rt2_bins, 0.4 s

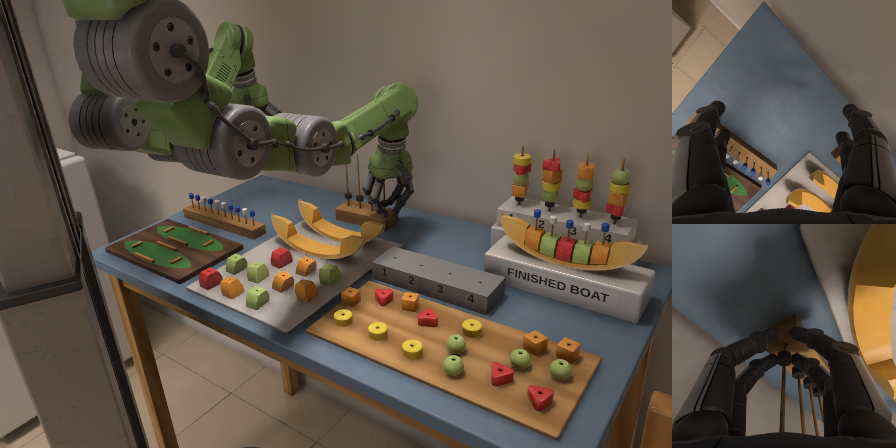R 562 167 56, 1 22 -97, -100 2 0, 12, tips 18 -13 147, 18 15 147, -18 15 147, -18 -15 147. L 362 479 175, 15 14 -98, 94 -31 10, 126, tips 18 74 147, 18 -74 147, -18 -74 147, -18 74 147. Base. Camera 37 -910 583, 31 85 -43, 92 -38 -8

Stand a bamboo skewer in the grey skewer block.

0 128 128 142 128 128 128 232 128 128 128 128 128 128 128 127 128 128 128 128 128 128 128 128 128 128 0 128 128 128 128 128 128 128 128 128 128 128 128 128 128 128
